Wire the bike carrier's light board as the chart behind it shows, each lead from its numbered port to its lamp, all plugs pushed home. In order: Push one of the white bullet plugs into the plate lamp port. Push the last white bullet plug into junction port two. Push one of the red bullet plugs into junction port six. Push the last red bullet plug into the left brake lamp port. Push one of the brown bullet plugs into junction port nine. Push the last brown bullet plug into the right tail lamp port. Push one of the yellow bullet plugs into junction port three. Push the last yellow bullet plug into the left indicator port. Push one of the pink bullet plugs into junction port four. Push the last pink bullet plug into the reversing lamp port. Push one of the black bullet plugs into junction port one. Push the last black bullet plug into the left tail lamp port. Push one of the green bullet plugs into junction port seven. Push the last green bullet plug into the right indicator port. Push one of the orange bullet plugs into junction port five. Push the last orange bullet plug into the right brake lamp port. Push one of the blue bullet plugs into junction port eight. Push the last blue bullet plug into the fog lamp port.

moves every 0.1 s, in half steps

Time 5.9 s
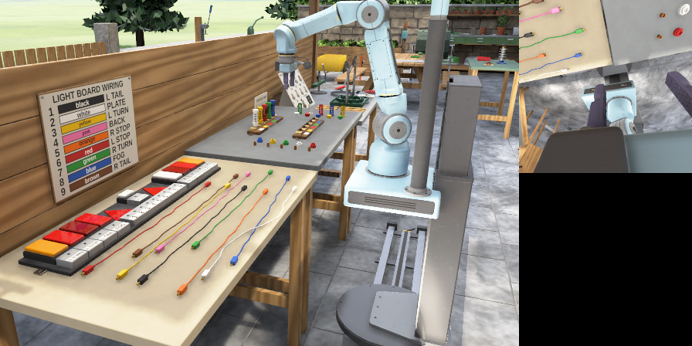C520 R523578702499600500534500594072e595508669

hold
B500502501
B500508505
B500516511
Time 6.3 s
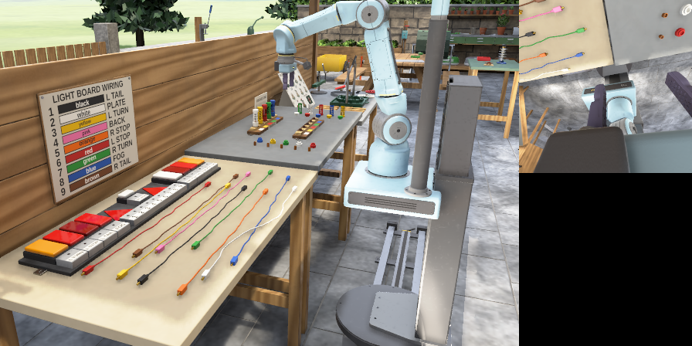C520 R522578699499600500533500594072e594508668

B500524517
B500532522
B501539527
B503545531
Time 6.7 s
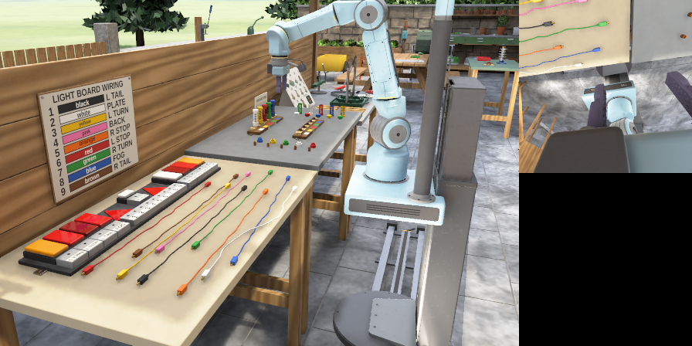C520 R514578677499600500526500597072e589508653

B504551535
B505557539
B507561542
B510564544
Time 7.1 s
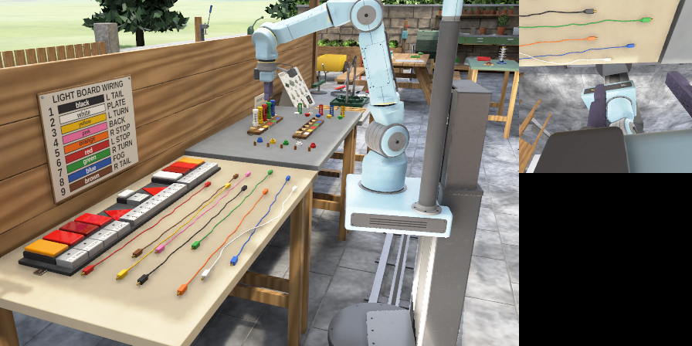C520 R502578640499600500514500599072e581508625

B513567546
B515568546
B517569548
B520568548
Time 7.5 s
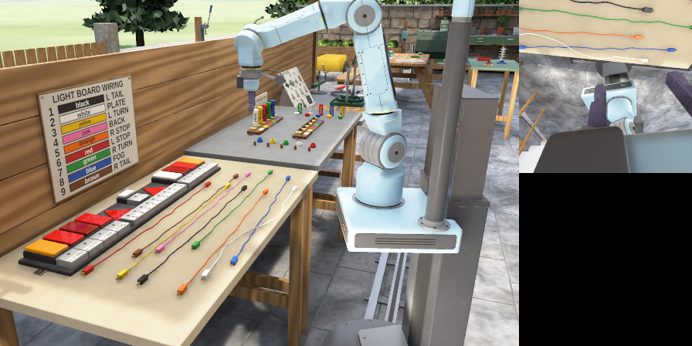C520 R491578593499600500500500600072e571508591

B522565546
B523561544
B524557542
B525554540
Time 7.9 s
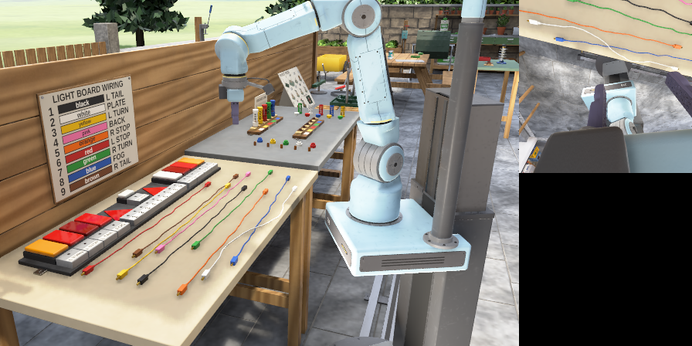C520 R482578551499600500486500599072e562508558

B524548536
B522542533
B520535529
B517528523
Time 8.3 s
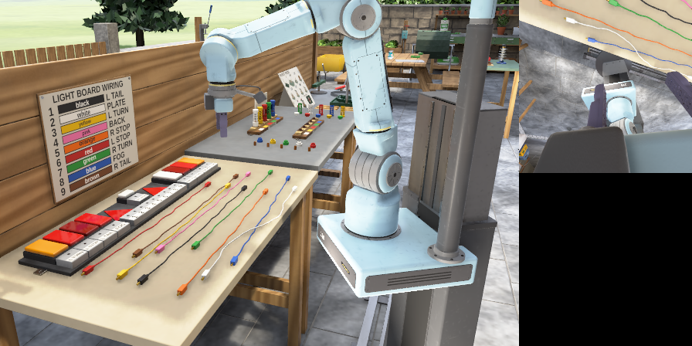C520 R477578521499600500477500597072e556508535

B514523519
B511516514
B507509508
hold
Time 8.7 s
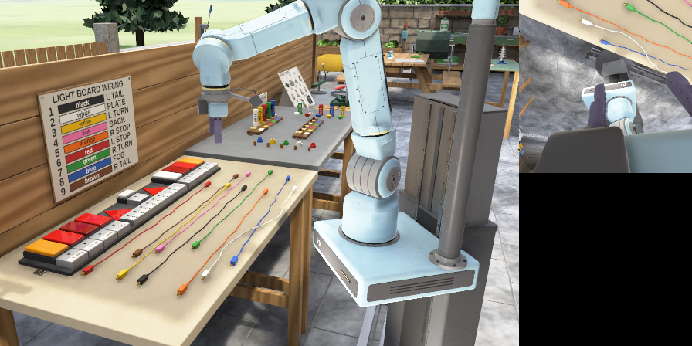C520 R476578511499600500474500596072e554508525

hold
hold
hold
hold
R500502500
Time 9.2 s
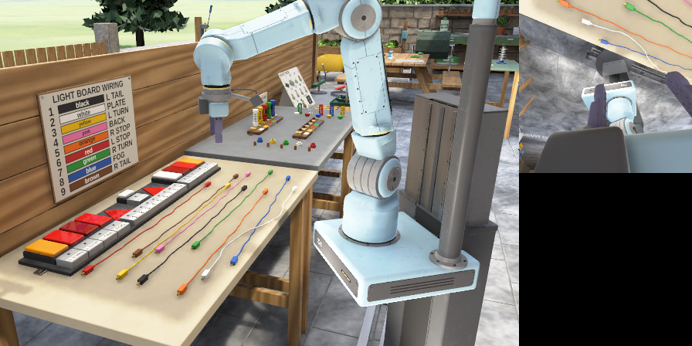C520 R476578511499600500474500596072e554508525

R500510500e500510500
R500524500e500526500
R500538500e500538500
R500548500e498542500
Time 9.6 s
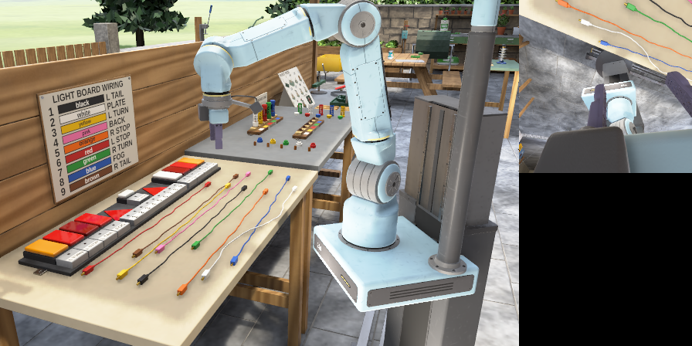C520 R476583511499600500474500596072e554513525

R500552500e498542498
R500546500e498542500
R500542500e500542500
R500542500e500542500
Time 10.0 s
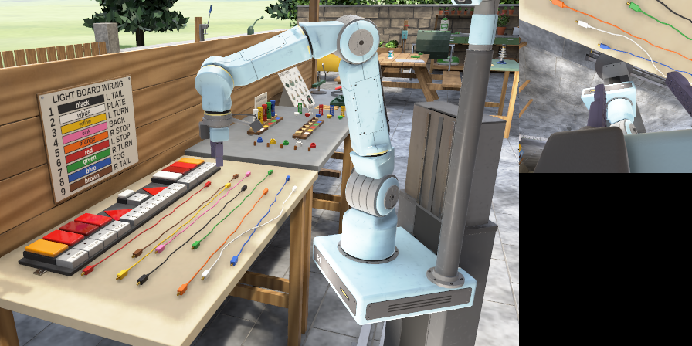C520 R476594511499600500474500596072e554522525

R500540500e500540500
R500538500e500540500
R500538500e500542500
R500534500e502542500
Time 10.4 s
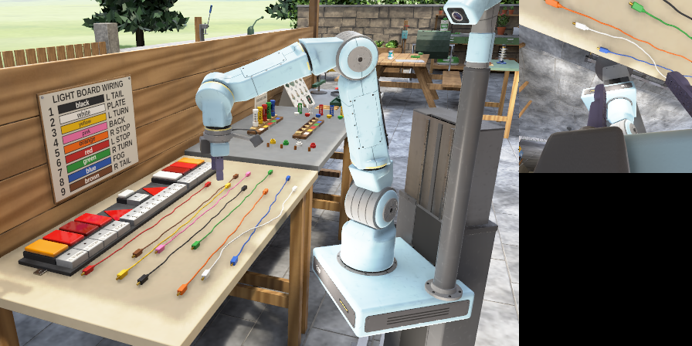C520 R476602511499600500474500596072e554531525

R500524500e504538503
R500512500
hold
R500500500
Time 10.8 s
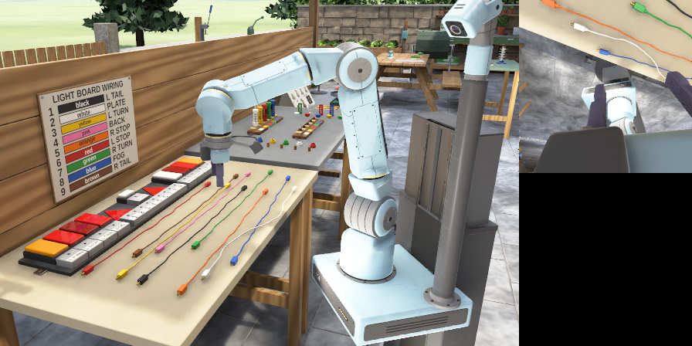C520 R476605511499600500474500596072e554536525

hold
hold
R509506516501496496460
R519512538502492492460
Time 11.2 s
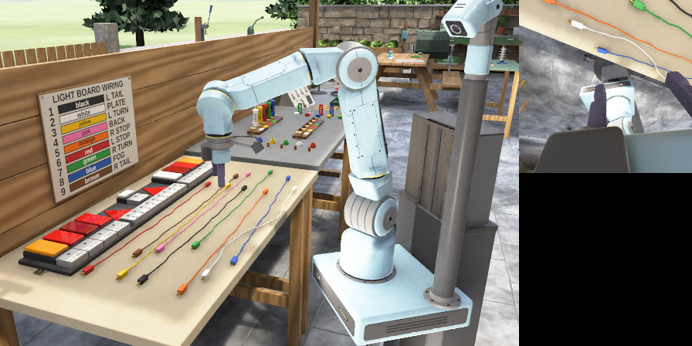C520 R477606513501600500472500596069e554536525

R533518570505484487460
R545524592508478481460
R554530608509474477470
R557532615511474478500
